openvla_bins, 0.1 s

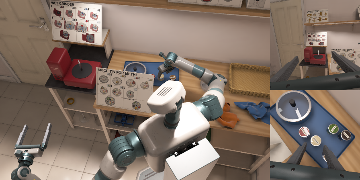R 216 -122 1842, -11 34 93, 86 -44 26, 64. L -524 199 1285, 4 -76 64, 98 -8 -16, 128. Base. Camera 1526, -6 -59 -81

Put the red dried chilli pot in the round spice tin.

114 127 133 128 124 122 128 128 128 128 128 128 128 255 128 128 128
